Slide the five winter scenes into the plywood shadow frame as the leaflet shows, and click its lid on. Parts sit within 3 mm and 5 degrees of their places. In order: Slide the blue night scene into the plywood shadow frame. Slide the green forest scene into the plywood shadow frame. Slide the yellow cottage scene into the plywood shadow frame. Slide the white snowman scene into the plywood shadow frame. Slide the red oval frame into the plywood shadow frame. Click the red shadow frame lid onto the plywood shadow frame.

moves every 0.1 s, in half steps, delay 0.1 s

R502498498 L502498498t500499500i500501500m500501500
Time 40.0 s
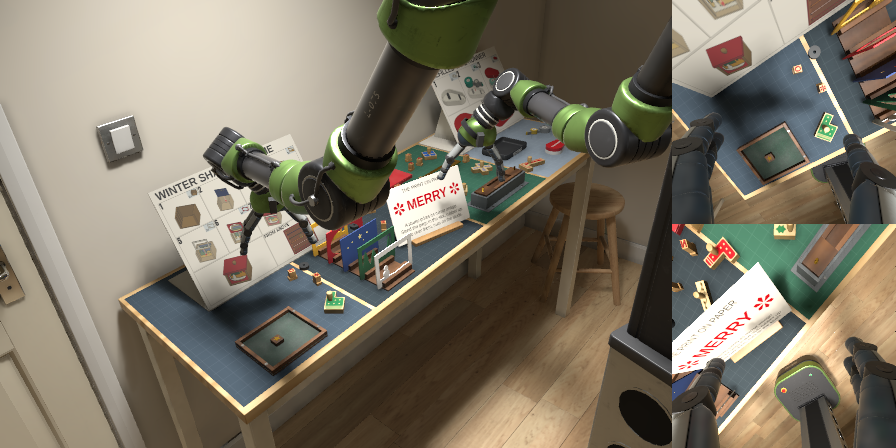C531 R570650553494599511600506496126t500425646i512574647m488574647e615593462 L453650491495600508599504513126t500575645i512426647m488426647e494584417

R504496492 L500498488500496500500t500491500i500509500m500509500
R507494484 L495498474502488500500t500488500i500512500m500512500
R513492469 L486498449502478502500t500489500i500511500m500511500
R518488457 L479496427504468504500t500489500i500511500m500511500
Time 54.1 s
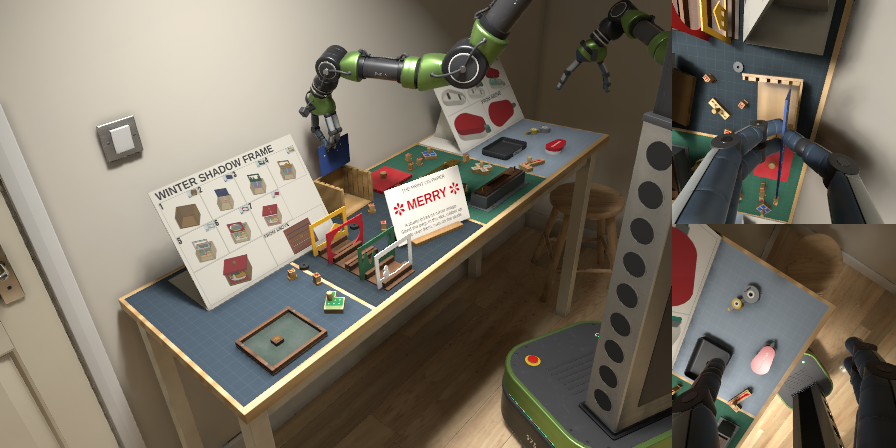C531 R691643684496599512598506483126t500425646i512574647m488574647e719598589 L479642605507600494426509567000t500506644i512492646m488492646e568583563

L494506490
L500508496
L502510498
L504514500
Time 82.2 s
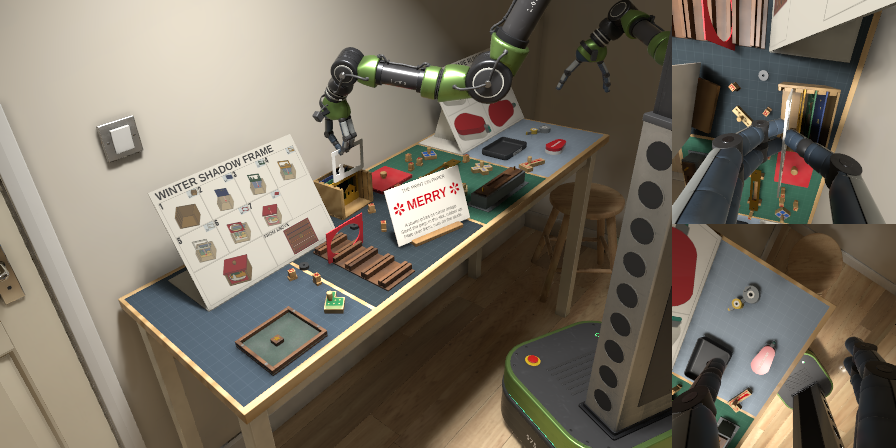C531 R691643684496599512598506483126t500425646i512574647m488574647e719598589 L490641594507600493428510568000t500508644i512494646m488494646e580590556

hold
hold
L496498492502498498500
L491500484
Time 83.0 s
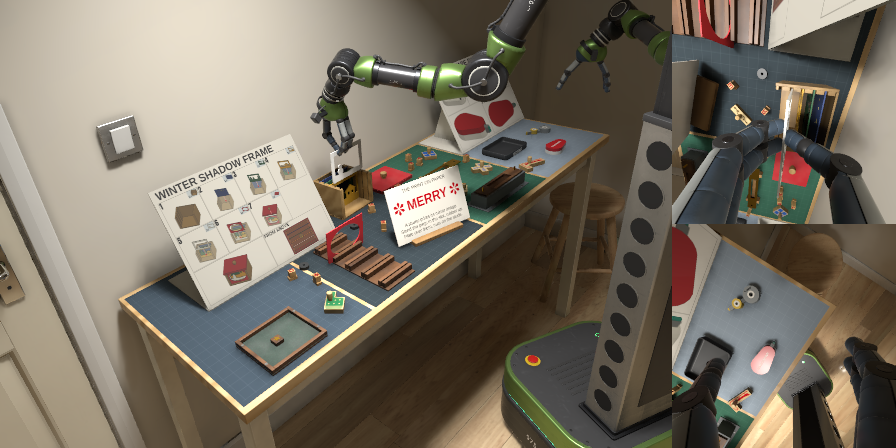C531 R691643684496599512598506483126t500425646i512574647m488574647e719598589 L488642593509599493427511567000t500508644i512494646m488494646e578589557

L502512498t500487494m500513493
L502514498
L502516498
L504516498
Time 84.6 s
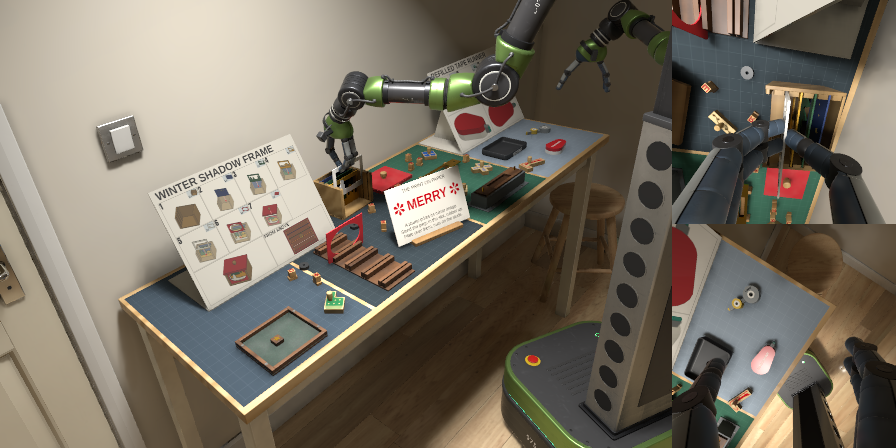C531 R691643684496599512598506483126t500425646i512574647m488574647e719598589 L489656593499600503426497568000t500508644i512494646m488494646e583592554

L508556494531500533500
L506546496527498531500
L504530494519498523500
L502518496513498514500
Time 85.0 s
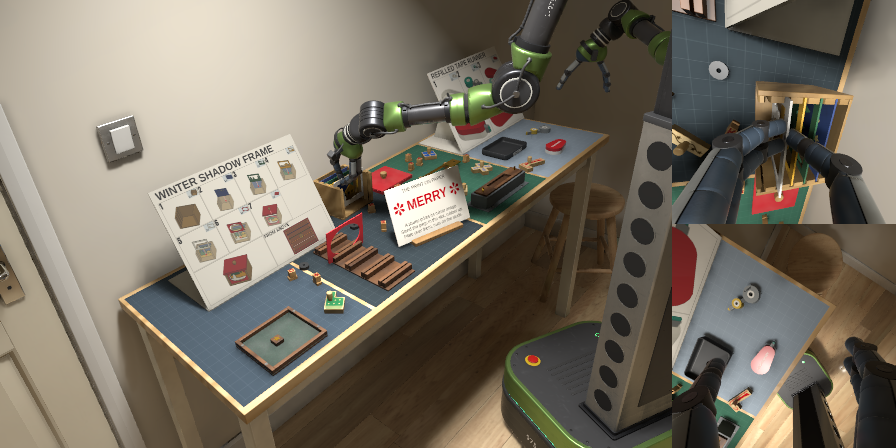C531 R691643684496599512598506483126t500425646i512574647m488574647e719598589 L489665593480596520429472565000t500509645i512495645m488495645e593595549

hold
hold
L502498498500500502500
Lt500485493m500511495
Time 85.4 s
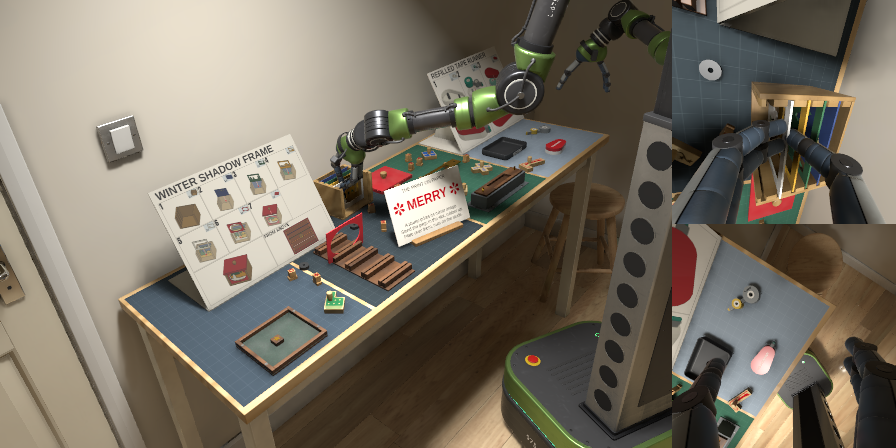C531 R691643684496599512598506483126t500425646i512574647m488574647e719598589 L489667593477594523430467563000t500509645i512495645m488495645e595596548

L502498500
hold
L502498500502500502500t500492497i500506498m500506498
L502498498504500504500t500500499i500501500m500501500
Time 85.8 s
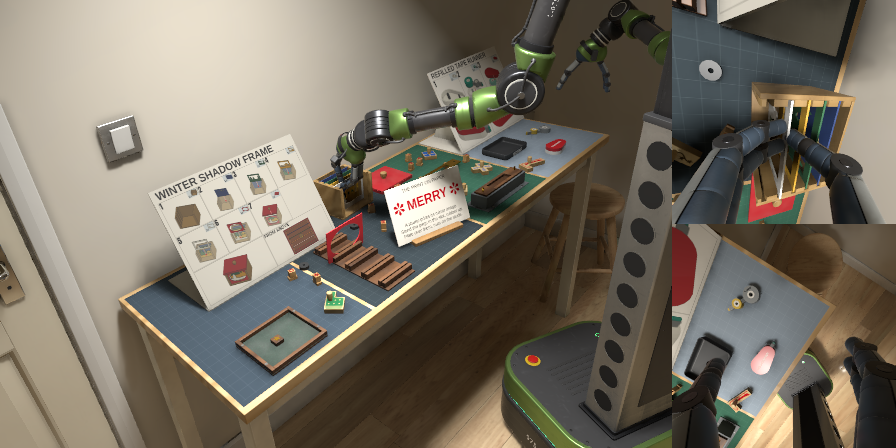C531 R691643684496599512598506483126t500425646i512574647m488574647e719598589 L489667593476594523430467563000t500510645i512495645m488495645e595596548

Lt500501500i500499500m500499500
L504498496504500506500t500502500i500497500m500497500
L508488494t500503500i500496500m500496500
L510470492t500507499i500490500m500490500
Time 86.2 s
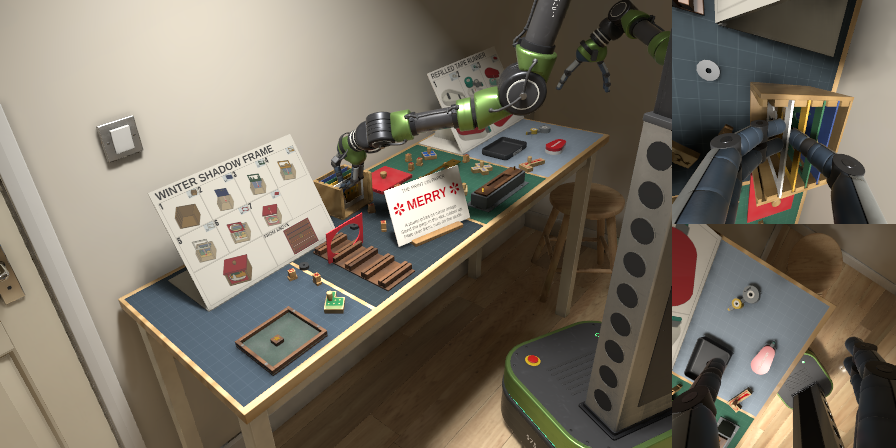C531 R691643684496599512598506483126t500425646i512574647m488574647e719598589 L489667592474593525431464563003t500512646i512493646m488492646e596596548

L509450480t500511499i500488500m500488500
L510436458500500498500i500490501m500490501
L509442428496500496500t500504500
L502462400494502492500t500500501
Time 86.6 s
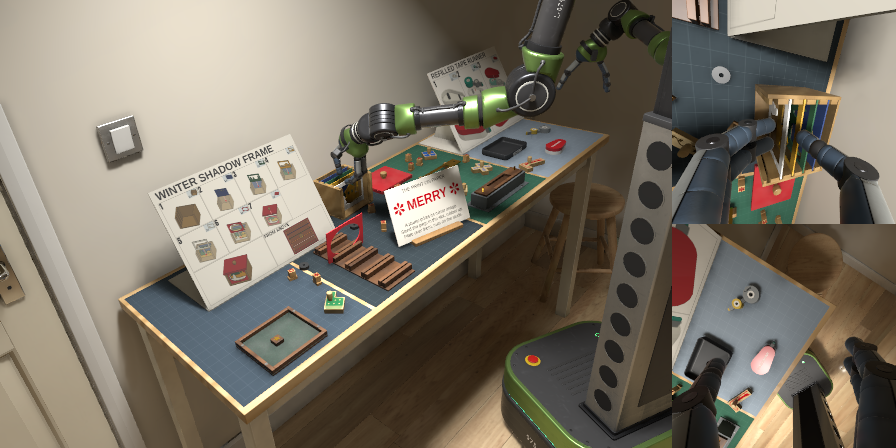C531 R691643684496599512598506483126t500425646i512574647m488574647e719598589 L491659588474593525431464563025t500523645i512481646m488481646e601597547

L497484382490502490500
L493496374487504486500
L491498372483504483500t500499500
L491500374477506477500
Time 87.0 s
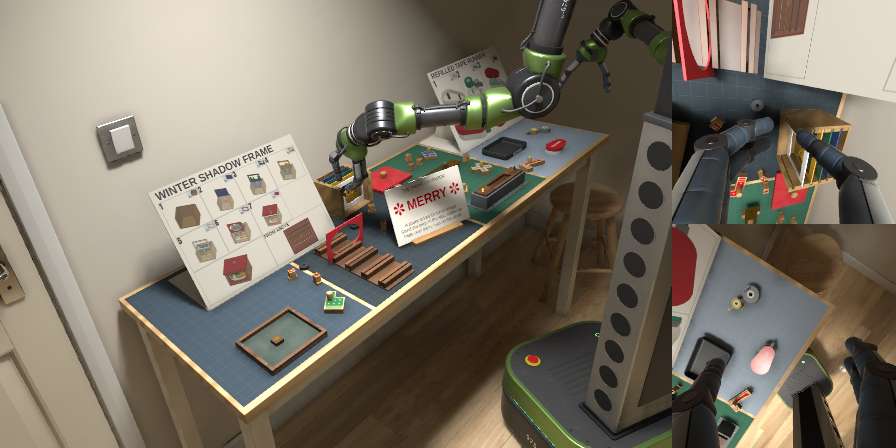C531 R691643684496599512598506483126t500425646i512574647m488574647e719598589 L491656568480596520430472566025t500522646i512480647m488480647e601597544

L491500384471506473500
L492502396467506469500
L494506408471506471500
L495510416477506477500
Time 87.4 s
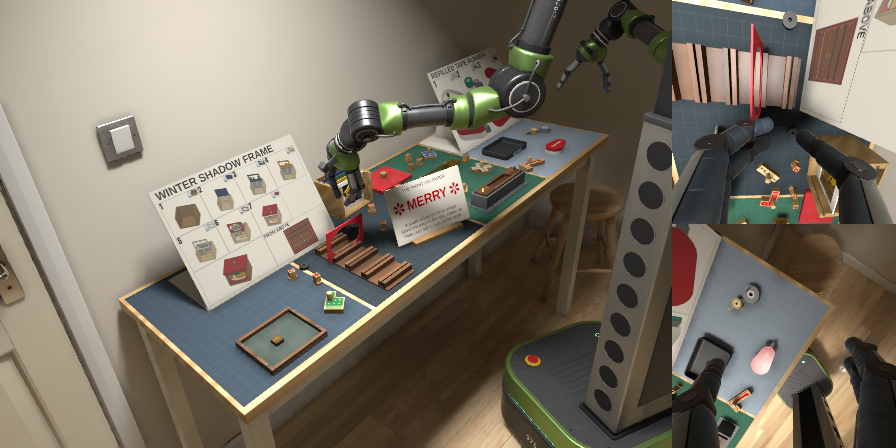C531 R691643684496599512598506483126t500425646i512574647m488574647e719598589 L489656548496600504430494571025t500522646i512480647m488480647e591595541

L497518428483504485500
L498524448
L501522468
hold
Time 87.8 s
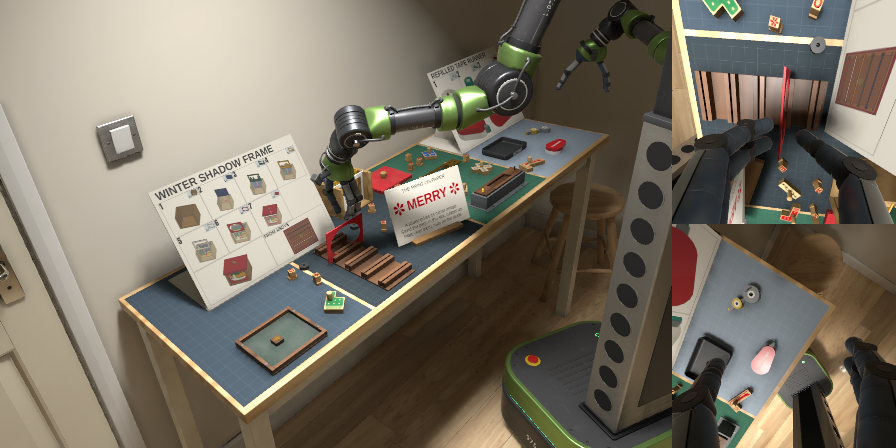C531 R691643684496599512598506483126t500425646i512574647m488574647e719598589 L488660536505600495432507573025t500522646i512480647m488480647e583592538

hold
hold
L496506492t500495500i500504500m500504500
L487512486t500494500i500505500m500505500
L481520481500498500500i500505500m500505500
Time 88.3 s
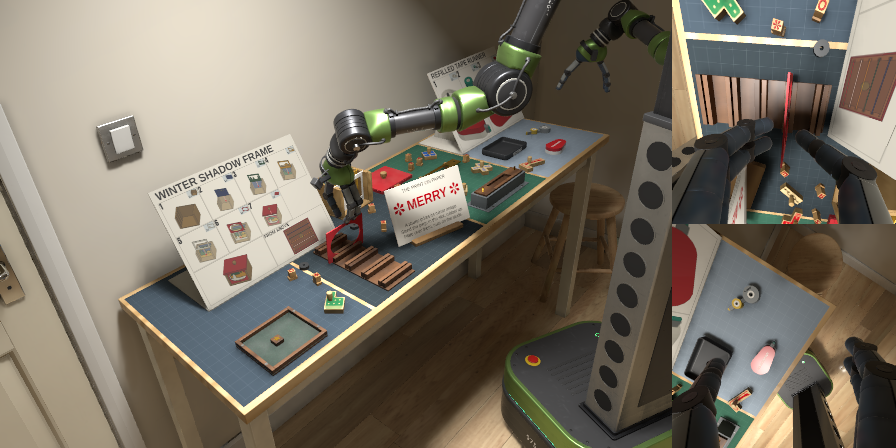C531 R691643684496599512598506483126t500425646i512574647m488574647e719598589 L488661535505600495432507573023t500521646i512481647m488480647e582592538

L481522479t500494500i500505500m500505500
L485522481t500494500i500505500m500505500
L489520486t500494500i500505500m500505500
L494512492500500502500t500494500i500505500m500505500
